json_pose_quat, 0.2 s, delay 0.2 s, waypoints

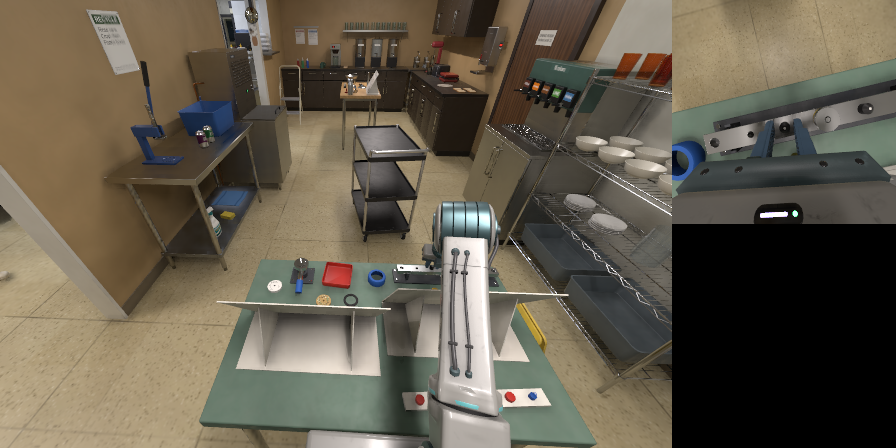R 718 -176 73, 35 -4 -94, -14 -99 -1, 27. Base. Camera 11 155 795, 79 4 -61, 5 -100 0
{"arm": {"position": [0.718, -0.176, 0.073], "rotation": [0.010, 0.982, -0.069, 0.178], "gripper": 0.027}, "base": [0.000, 0.000, 0.000]}

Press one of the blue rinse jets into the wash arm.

{"arm": {"position": [0.692, -0.186, 0.145], "rotation": [0.001, 0.977, -0.141, 0.158]}}
